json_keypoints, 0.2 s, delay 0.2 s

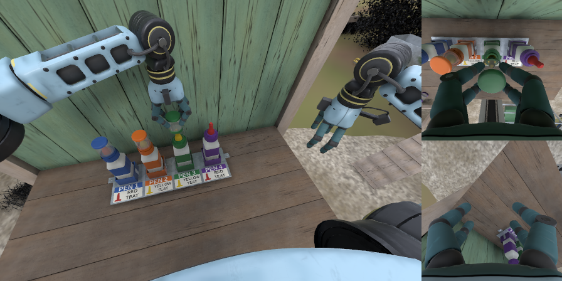R 344 -411 240, 0 1 -100, -73 69 0, 67, tips 19 -42 131, 19 42 131, -19 42 131, -19 -42 131. L 487 7 277, 0 0 -100, 1 -100 0, 21, tips 19 19 130, 19 -19 130, -19 -19 130, -19 20 130. Base. Camera 126 -20 614, 60 -14 -79, -24 -97 0
{"right": {"points": [344.2, -411.6, 359.7, 376.3, -440.8, 239.6, 312.6, -380.9, 239.8], "thumb": [18.6, -41.8, 131.0], "index": [18.6, 41.8, 131.1], "middle": [-18.6, 41.8, 131.1], "ring": [-18.6, -41.9, 131.0]}, "left": {"points": [486.6, 7.1, 396.9, 486.7, -13.2, 276.8, 486.4, 28.0, 276.9], "thumb": [18.6, 18.7, 130.0], "index": [18.6, -18.7, 130.2], "middle": [-18.6, -19.3, 130.2], "ring": [-18.6, 20.1, 130.2]}, "base": [0.0, 0.0, 0.000]}

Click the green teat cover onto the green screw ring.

{"right": {"points": [344.5, -411.6, 359.6, 376.8, -441.1, 239.5, 312.6, -380.7, 239.8], "thumb": [18.6, -42.5, 131.1], "index": [18.6, 42.2, 131.1], "middle": [-18.6, 42.2, 131.1], "ring": [-18.6, -42.2, 131.0]}, "left": {"points": [487.2, 6.7, 352.6, 487.4, -6.3, 232.6, 487.2, 20.1, 232.6], "thumb": [18.3, 5.7, 125.3], "index": [18.6, 2.3, 120.8], "middle": [-18.6, 1.8, 121.2], "ring": [-18.6, -1.6, 121.3]}, "base": [-0.2, 0.1, 0.000]}
